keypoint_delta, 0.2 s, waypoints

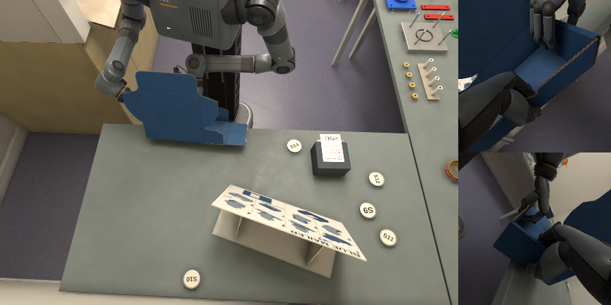R -322 982 586, 18 87 -46, 98 -21 -3, 19, tips 17 32 123, 25 68 125, 6 68 125, -15 69 120. L -172 1023 637, 2 98 -20, 19 19 96, 0, tips 17 -40 122, 24 -55 123, 6 -54 123, -13 -53 121. Base. Camera 1020, -1 91 41, 100 1 0

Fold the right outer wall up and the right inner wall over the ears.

R490497488531503517500507518t501515495i499486496m500491497r500500500 L500494488502501524502505523t503477490i499514494m500507497r500503499 B500500500
